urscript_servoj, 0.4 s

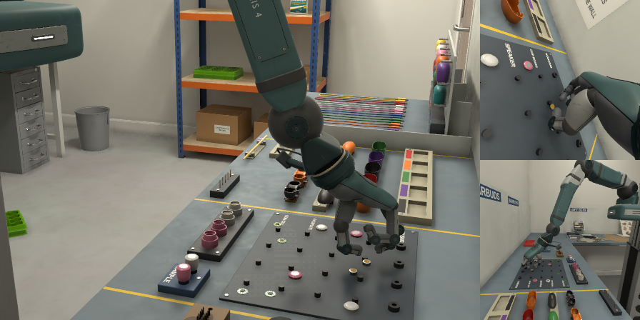R joints -34 72 88 -19 -19, 564 339 819, 16 -14 -98, 66 75 0, 10, tips 17 29 107, 18 64 108, 6 44 74. Torso joints 792. Camera 861 -394 1227, -56 77 -32, 81 59 1
servoj([-0.5869, 1.2512, 1.5401, -0.3239, -0.3375])
rq_move(229)
set_thumb([0.017, 0.029, 0.107])
set_index([0.018, 0.064, 0.108])
set_middle([0.006, 0.044, 0.074])
set_torso([0.792])

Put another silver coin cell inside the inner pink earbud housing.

servoj([-0.5882, 1.2720, 1.5249, -0.3324, -0.3375])
set_thumb([0.018, 0.028, 0.107])
set_index([0.017, 0.064, 0.108])
